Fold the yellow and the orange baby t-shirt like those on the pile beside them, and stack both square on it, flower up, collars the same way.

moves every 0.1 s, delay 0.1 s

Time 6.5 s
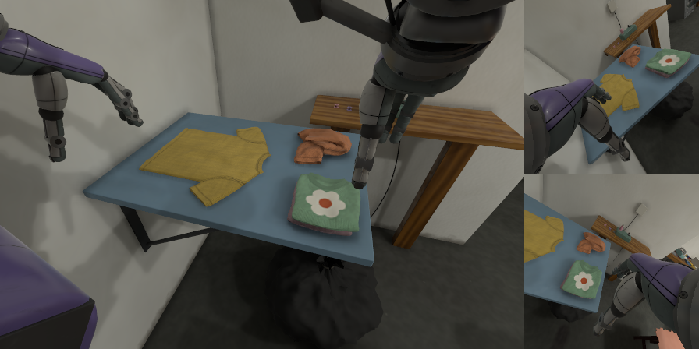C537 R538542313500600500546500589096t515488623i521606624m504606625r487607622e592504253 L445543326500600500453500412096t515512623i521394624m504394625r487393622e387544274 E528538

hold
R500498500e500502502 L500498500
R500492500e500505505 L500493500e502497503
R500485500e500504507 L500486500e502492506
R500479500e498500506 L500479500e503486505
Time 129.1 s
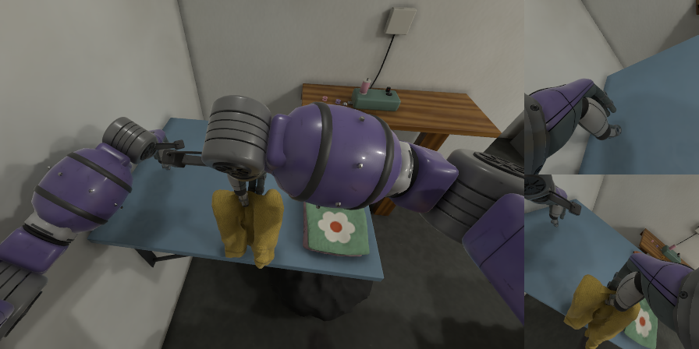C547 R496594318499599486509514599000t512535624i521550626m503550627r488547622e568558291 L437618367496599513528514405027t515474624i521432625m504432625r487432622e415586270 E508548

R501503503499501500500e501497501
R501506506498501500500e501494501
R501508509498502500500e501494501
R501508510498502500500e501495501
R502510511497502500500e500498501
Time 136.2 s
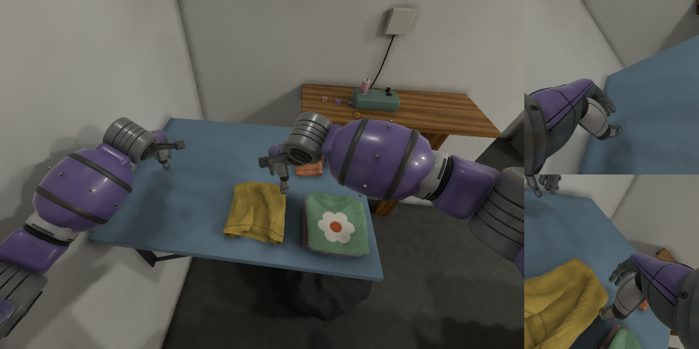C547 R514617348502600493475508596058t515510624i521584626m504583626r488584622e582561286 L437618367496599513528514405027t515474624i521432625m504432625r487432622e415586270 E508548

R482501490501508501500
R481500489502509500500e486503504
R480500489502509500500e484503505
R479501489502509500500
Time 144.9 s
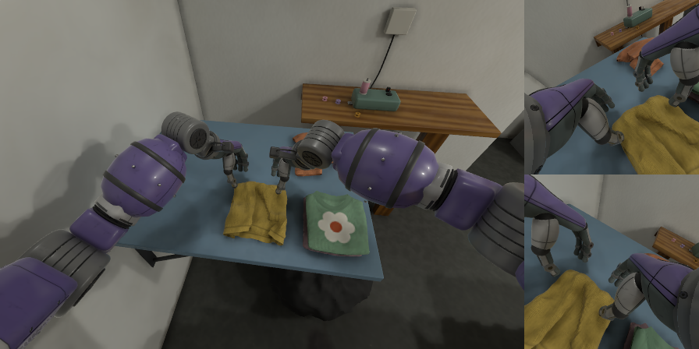C547 R515621353476596488492510599052t515513625i521580626m504580625r488581622e584564283 L490621356521596483469490406052t515487624i521420625m504419625r487419622e433589280 E508548

hold
R500500500500500500500 L501500500
hold
hold
hold
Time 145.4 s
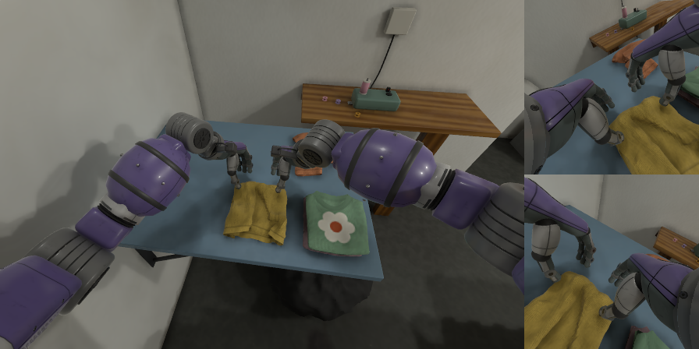C547 R515622354475596488492510599052t515513625i521580626m504580625r488581622e584564283 L491622356521596482467490406052t515487624i521420625m504419625r487419622e433589281 E508548

R500502500 L500503500
R500505500 L500505500
R500508500 L500508500
R500509500 L500509500
R500510499 L500510500
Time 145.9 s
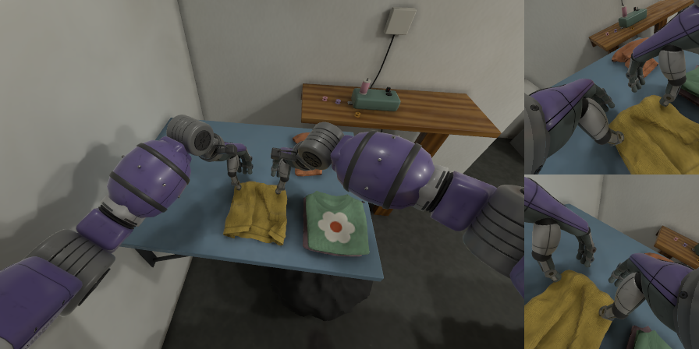C547 R515624354475596488492510599052t515513625i521580626m504580625r488581622e583566283 L491624356521596482467490406052t515487624i521420625m504419625r487419622e433589280 E508548

R500511499 L500511500
R500512499 L500512500
R500512499 L500512500
R501511499 L500511500
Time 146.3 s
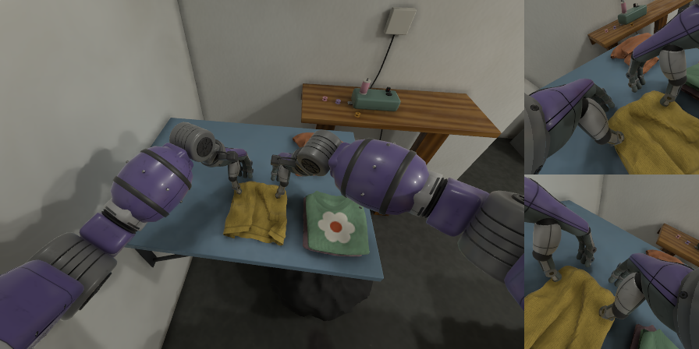C547 R515629353475596488492510599052t515513625i521580626m504580625r488581622e582568282 L491629356521596482467490406052t515487624i521420625m504419625r487419622e434591279 E508548

R501510499 L501510499
R500508499 L501508500
R500507500 L500506500
L500503500
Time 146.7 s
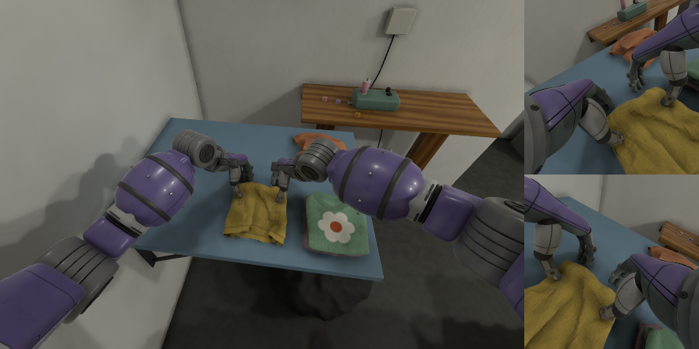C547 R515633353475596488492510599052t515513625i521580626m504580625r488581621e581569282 L492633356521596482467490406052t515487624i521420625m504419625r487419622e435591278 E508548

hold
Rr499502500
hold
R500502499499500500500t499504500i500497500m500497500r499498501 L500501500t500496500i500503500m500503500r500503500
R501502498t500505500i500495500m500495500r500496501 Lt500494500i500505500m500505500r500505500
Rt500505500i500495500 L499501498i500505500m500505500
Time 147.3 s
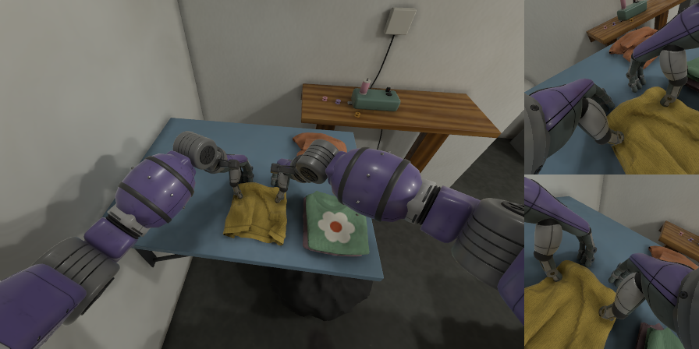C547 R515633353475596488492510599049t515514625i521578626m504579625r488580621e581569282 L492633356521596482467490406049t515485624i521421625m504421625r487420622e435591278 E508548

R501503497t500505500i500494500m500495500r500495500 Lt500495500i500505500m500505500r500505500
R500503496t500505500i500494500m500495500r500495500 L499501498t499496500i500505500m500505500r500505500
R501503496i500494500m500495500r500495500 L499501498t499496500i500505500m500505500r500505500
R501503496t500505500i500494500m500495500r500495500 L499501497t500496500i500505500m500505500r500505500
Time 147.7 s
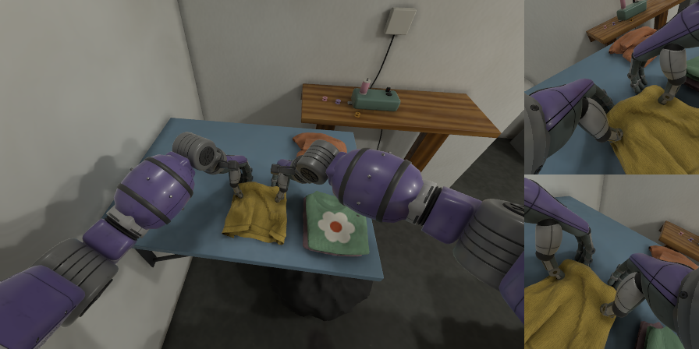C547 R515633352475596488492510599037t515519625i521571626m504572625r488575622e582570281 L491633355521596482467490406037t515480625i521428625m504427625r488426622e434592277 E508548

Rt500505500i500494500m500495500r499495500 L499501498t500495500i500505500m500505500r500505500
R500502496t499505500i500494500m500495500r499495500 L499501498t500495500i500505500m500505500r500505500
R500502496t499506500i500494500m500495500r500495500 L499501498t500495500i500505500m500505500r500505500
R501502497t500506500i500494500m500495500r500495500 L499501498t499495500i500505500m500505500r500505500
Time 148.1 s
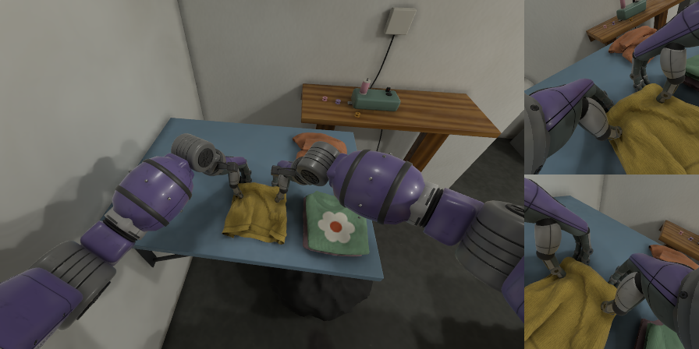C547 R515633351475596488492510599026t515524625i521564626m504566625r487569621e583570281 L491633354521596482467490406027t516475625i521434625m504433625r488433622e433592277 E508548

R501502497t500506500i500493500m500495500r500495500 L499501498t499494500i500505500m500505500r500505500
R500502497t500507499i500493499m500495500r500495500 L499501498t499494500i500506500m500505500r500505500
R500502497t499507499i500493499m500495500r500495500e502498500 L499501498t500493500i500506500m500505500r500505500
R500502497t499507499i500493499m500495500r500495500 L499501498t500493500i500506500m500505500r500505500
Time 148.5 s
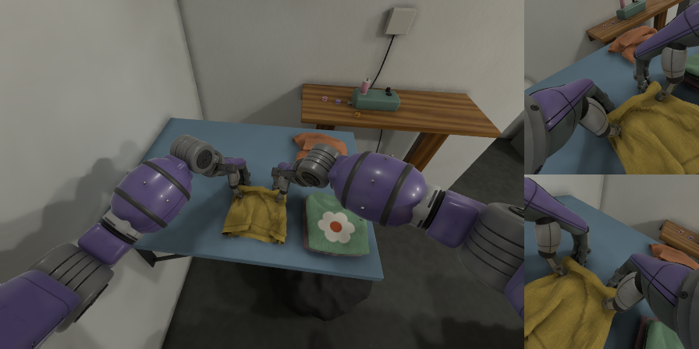C547 R515633350475596488492510599014t516529625i521557626m504560625r488563621e584570280 L491633353521596482467490406017t515471625i521439626m504439626r488439622e433592276 E508548

R501502497m500495500r500496500 L499501497t500492499i500507499m500506499r500505500
R501502497t500506500i500494500m500494500r500495500 L499502497t499491499i500508499m500506499r500505500
R501502497t500506500i499494499m500494500r500495500 L499502497t499491499i499508499m500506499r500505500
R501502497t500503499i499493498m500493499r500495500 L499502497t499496498i499505499m500506499r500505500
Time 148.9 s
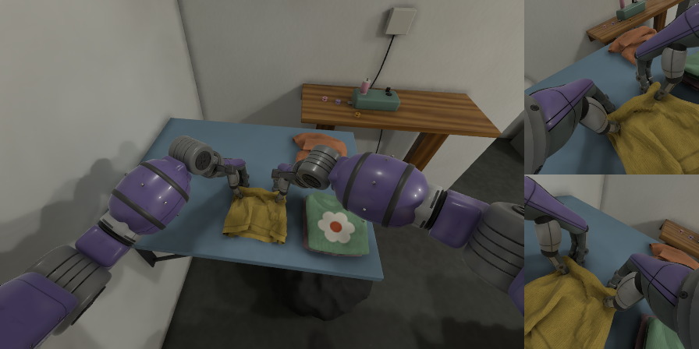C547 R515633349475596488492510599007t515532625i522553626m504556626r488557621e584570280 L490633352521596482467490406009t516467626i522443627m504443626r488445622e432593275 E508548

Rt499502499m500492499r500495500 Lt499496498i499503498m500507499r500505500
Rt499507498i499496498m500497498r500494500 Lt500491498i500506498m500502499r500506500
Rt501525492i499488495m500494496r500493500 Lt502474492i499514495m501505497
Rt504540483i498480491m501490494 Lt504459482i498523490m501510494
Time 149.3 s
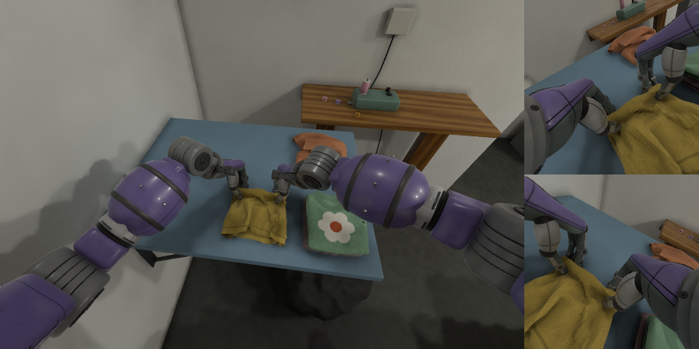C547 R515633349475596488492510599006t516531625i521551626m504552627r487551622e585570280 L490633352521596482467490406008t516468626i522445626m504445626r487451622e432593275 E508548

Rt506548474i497473486m501486492 Lt506451472i497529485m501514492
Ri496472485
Rm500485491
Ri497471485 Lt506454473
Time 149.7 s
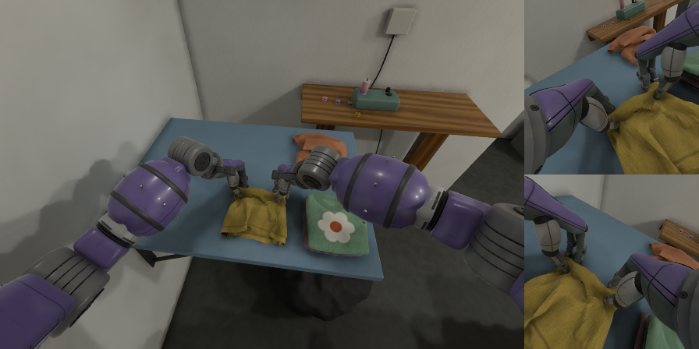C547 R515633349475596488492510599003t516535625i521552626m507554626r488547622e585570280 L490633352521596482467490406004t516464625i521445626m504445626r487452622e432593275 E508548

Rm499484491
hold
Rt506546473
Ri497471484
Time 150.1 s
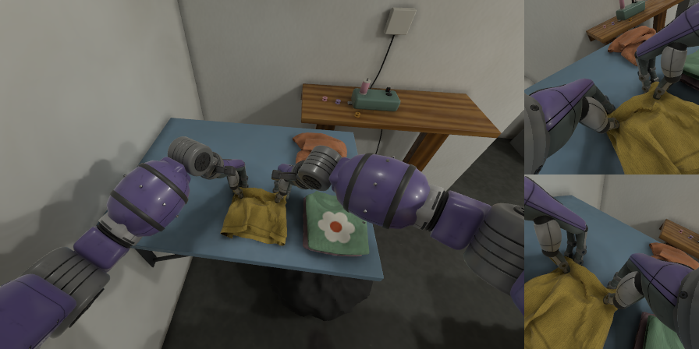C547 R515633349475596488492510599003t515535625i521552626m502553626r488547621e585570280 L490633352521596482467490406004t516463625i521445627m504445626r487452622e432593275 E508548

R501499499 L499498499
R501495498501500499500 L499494498500500500500
R500491497 L500491498501500500500
R500488496501500500500 L500489497t506454473i497530485
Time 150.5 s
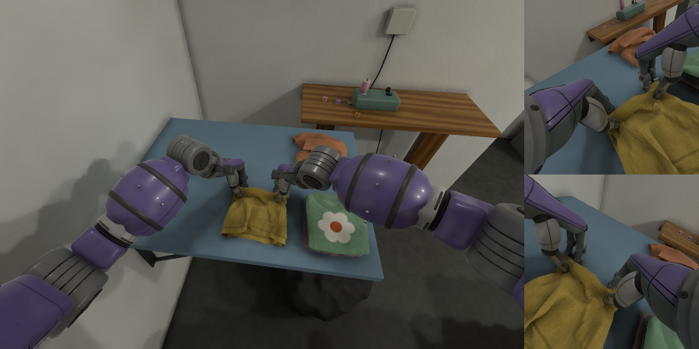C547 R515631348475596489492509599002t515535625i521552626m502553626r488546621e586569279 L490631351521596483467490406003t515463625i521445626m504445626r487452622e431593274 E508548

R500486496501500500500 L499487497502500500500
R500485496502500500500 L499485496m500515493
R499484496 L499484495502500499500m500515492
R499483495502500500500 L499483494502500499500t506453472i496530484m502515492
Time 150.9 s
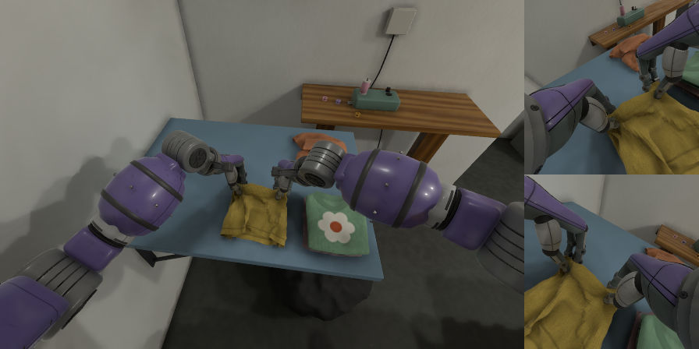C547 R515625346475596491492507599002t515535625i521552626m502553626r488546621e588568279 L490625349522597485467493406003t515463625i522445627m500446626r487452622e429592274 E508548

R499483493503500499500 L499483493502500500500i496531484
R499482491503500499500 L499482491503500500500
R499481490503500499500e510492499 L499481490504500499500m501516492
R499481489504500500500 L499481489503500499500
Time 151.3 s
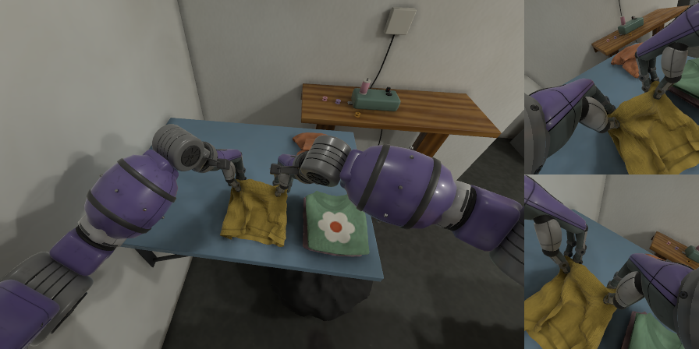C547 R515618343476597495492503600002t515535625i521552626m502553626r488547621e591566278 L489618346522597490467498406003t516463625i522445627m506445626r487452622e426592272 E508548

R499480489504500500500 L499480489503500500500e489496497
R500480490504500499500 L499480490504500500500
R500479491504500499500t506546474 L500479491505500499500
R500479491504499499500 L500479492504500499500
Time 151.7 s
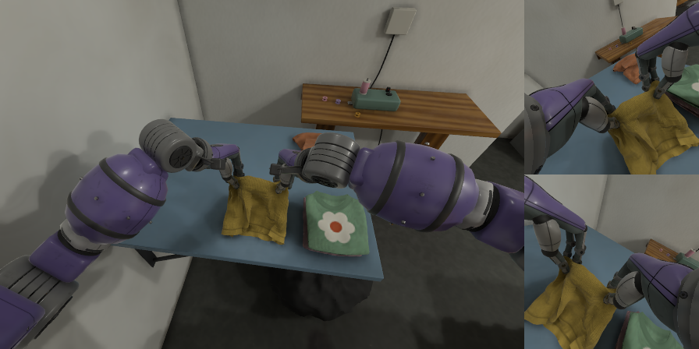C547 R514609339477597502492496600002t515535625i521552626m502553626r488547621e595563277 L489609342523597496467504406003t516463625i522445627m506445626r487453622e422591270 E508548

R501478493505500499500 L501478493505500499500
R501478493505500499500 L501477493505501500500
R501478493505500500500 L501478493505501499500
R502478494505500500500 L501478494505500499500
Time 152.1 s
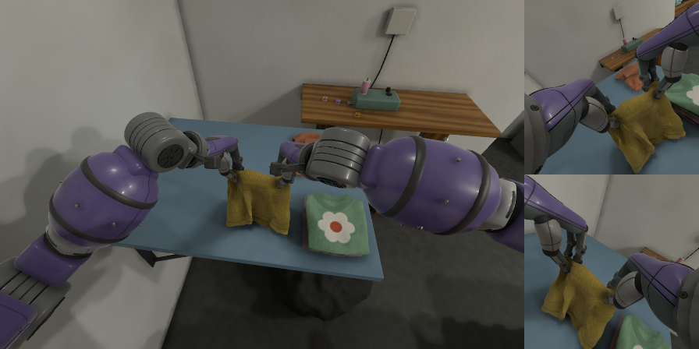C547 R515600336478597509492489599002t515535625i521552626m502553626r488547622e597561276 L490599339524597503467511406003t516463625i522445627m506445626r487453622e420590270 E508548

R503481495504500499500e506491500 L502481495504500499500
R503482496504500499500e506490500 L504481496505500500500
R505483498505500499500 L505483497505500500500
R507484498505500499500 L507485498504500499500
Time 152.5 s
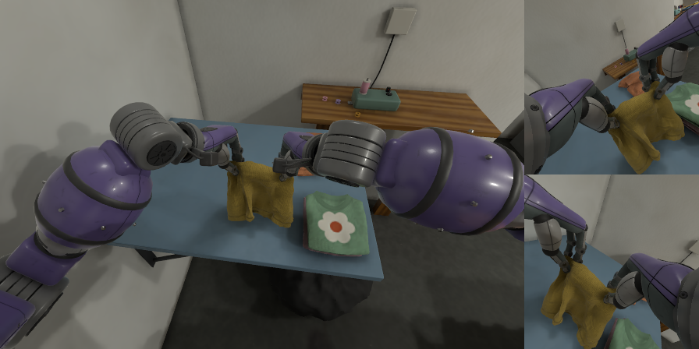C547 R516592334479596516492482598002t515536625i521553626m502553626r488547622e600558276 L491592338524596510467518407003t516463625i522445627m506445627r487453622e420589271 E508548

R509487498504500499500 L509487498504500499500
R510488499504500500500 L510488499504500500500
R510490500504500500500 L510489499504500500500
R510491500503500500500 L510491500503500499500
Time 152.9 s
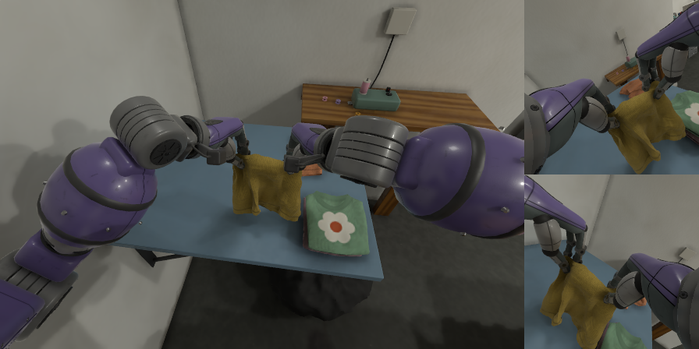C547 R520587334479595522492476597002t515536625i521553626m502553626r488547622e603556273 L495586337525596516468523408003t516463625i522445627m506445627r487453622e423589274 E508548

R509492500503500499500 L509492500503501499500
R508493500 L508493500
R505496500 L505496500501500500500
hold
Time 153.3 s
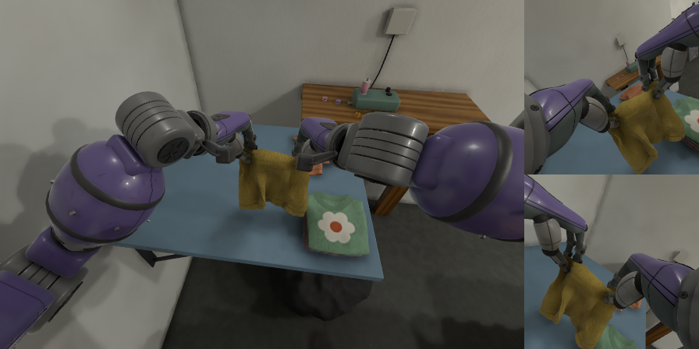C547 R524584334480595524492474596002t515536625i521553626m502553626r488547622e606555272 L498584337526595518467526409003t516463625i522445627m506445627r487453622e425589275 E508548

hold
R500501500501500500500
hold
hold
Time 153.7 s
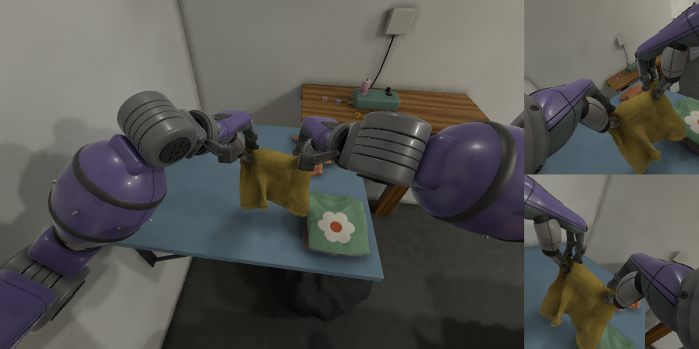C547 R524584334480595525492473596002t515536625i521553626m502553626r488547622e606555271 L498584337526595518468526409003t516463625i522445627m506445627r487453622e426589275 E508548

hold
hold
hold
hold
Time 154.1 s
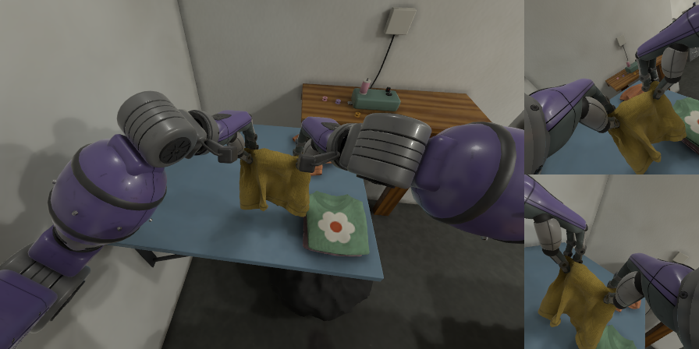C547 R524584334480595525492473596002t515536625i521553626m502553626r488547622e606555271 L498584337526595518468526409003t516463625i522445627m506445627r487453622e426589275 E508548

hold
hold
hold
hold
